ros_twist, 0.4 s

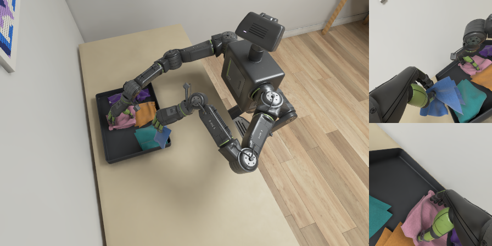R 706 -63 803, -2 0 -100, 99 11 -2, 89, tips 15 -5 124, 21 99 126, 4 99 125, -13 99 122, -27 97 106. L 537 139 979, 34 -4 -94, -93 10 -35, 1, tips 16 -40 122, 22 -55 125, 4 -56 125, -13 -50 122, -27 -53 110. Base. Camera 610 660 1835, -18 -49 -85, -94 33 0

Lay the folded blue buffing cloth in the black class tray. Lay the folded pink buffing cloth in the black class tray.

right_twist: {linear: {x: 0.000, y: -0.002, z: 0.061}, angular: {x: 0.01, y: -0.01, z: 0.00}}
right_gripper: {position: 0.089}
right_thumb: {thumb_x: -0.003, thumb_y: 0.001, thumb_z: 0.000}
right_index: {index_x: 0.003, index_y: 0.000, index_z: 0.000}
right_middle: {middle_x: 0.000, middle_y: 0.000, middle_z: 0.000}
right_ring: {ring_x: 0.000, ring_y: -0.003, ring_z: 0.000}
right_little: {little_x: 0.000, little_y: 0.000, little_z: 0.000}
left_twist: {linear: {x: 0.005, y: 0.000, z: 0.005}, angular: {x: 0.00, y: 0.00, z: 0.00}}
left_gripper: {position: 0.000}
left_thumb: {thumb_x: 0.000, thumb_y: 0.000, thumb_z: 0.000}
left_index: {index_x: 0.000, index_y: 0.000, index_z: 0.000}
left_middle: {middle_x: 0.000, middle_y: 0.000, middle_z: 0.000}
left_ring: {ring_x: 0.000, ring_y: 0.000, ring_z: 0.000}
left_little: {little_x: 0.000, little_y: 0.000, little_z: 0.000}
cmd_vel: {linear: {x: 0.000, y: 0.000}, angular: {z: 0.000}}
